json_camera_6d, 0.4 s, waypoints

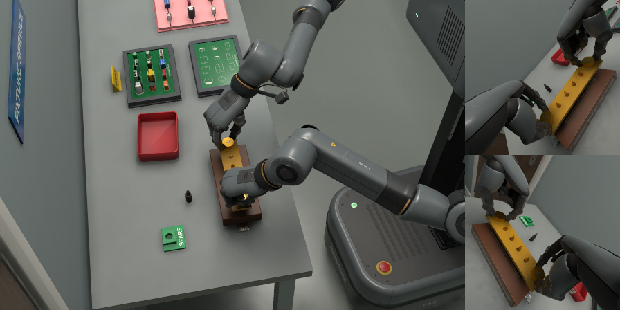R -15 -35 1492, 0 60 80, -84 44 -33, 10, tips 13 27 123, 25 62 125, 6 45 64, -13 42 56. L 16 97 1394, -1 58 81, 98 15 -10, 9, tips 17 -28 123, 25 -64 125, 6 -45 64, -13 -42 57. Camera 1265, -3 -59 -81
{"right": {"position": [-0.015, -0.035, 1.492], "rotation": [0.549, 0.668, -0.502, -0.836, 0.437, -0.332], "gripper": 0.010, "thumb": [0.013, 0.027, 0.123], "index": [0.025, 0.062, 0.125], "middle": [0.006, 0.045, 0.064], "ring": [-0.013, 0.042, 0.056]}, "left": {"position": [0.016, 0.097, 1.394], "rotation": [0.184, -0.799, 0.572, 0.983, 0.153, -0.102], "gripper": 0.009, "thumb": [0.017, -0.028, 0.123], "index": [0.025, -0.064, 0.125], "middle": [0.006, -0.045, 0.064], "ring": [-0.013, -0.042, 0.057]}}

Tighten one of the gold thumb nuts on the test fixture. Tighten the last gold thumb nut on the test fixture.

{"right": {"position": [-0.014, -0.035, 1.491], "rotation": [0.430, 0.727, -0.535, -0.903, 0.339, -0.264], "gripper": 0.000, "thumb": [0.023, 0.062, 0.108], "index": [0.022, 0.029, 0.106], "middle": [0.006, 0.045, 0.063], "ring": [-0.013, 0.041, 0.058]}, "left": {"position": [0.017, 0.097, 1.393], "rotation": [0.189, -0.799, 0.571, 0.982, 0.157, -0.105], "gripper": 0.000, "thumb": [0.022, -0.064, 0.107], "index": [0.022, -0.028, 0.105], "middle": [0.006, -0.044, 0.064], "ring": [-0.013, -0.041, 0.058]}}
